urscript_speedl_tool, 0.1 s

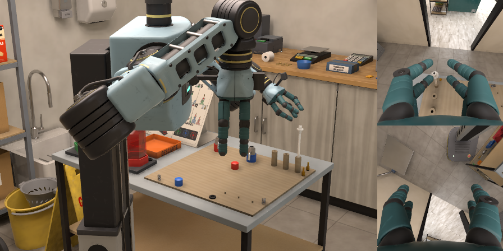R 82 354 947, 0 100 0, 10 0 99, 112, tips 19 -66 131, 19 66 131, -19 66 131, -19 -66 131. L 372 597 1826, 69 57 -45, -54 -1 -84, 26, tips 18 21 131, 19 -21 131, -19 -21 131, -19 21 131. Base. Camera 839, 0 33 94, 100 1 0

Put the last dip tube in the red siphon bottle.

speedl(in_tool([0.000, 0.000, 0.000, 0.00, 0.00, 0.00]), a=5) # right
rq_move(0) # right
set_thumb([0.000, 0.000, 0.000]) # right
set_index([0.000, 0.000, 0.000]) # right
set_middle([0.000, 0.000, 0.000]) # right
set_ring([0.000, 0.000, 0.000]) # right
speedl(in_tool([0.007, -0.021, 0.005, 0.00, 0.00, 0.00]), a=5) # left
rq_move(197) # left
set_thumb([0.000, 0.000, 0.000]) # left
set_index([0.000, 0.000, 0.000]) # left
set_middle([0.000, 0.000, 0.000]) # left
set_ring([0.000, 0.000, 0.000]) # left
set_base([0.000, 0.000, 0.00])
